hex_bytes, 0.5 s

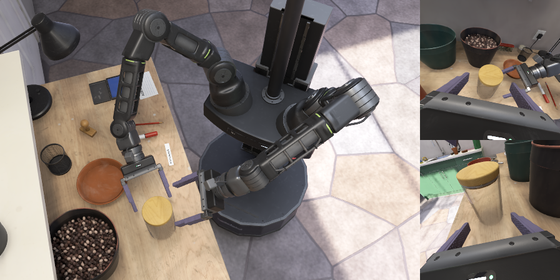R -181 1297 495, 35 56 -75, -91 0 -42, 110. L -80 1143 427, -78 62 -7, -10 0 100, 110. Camera 1365, 1 87 49, 100 -1 0

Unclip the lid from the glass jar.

7FC80780080080080000083B81D95D7AA7D8849000
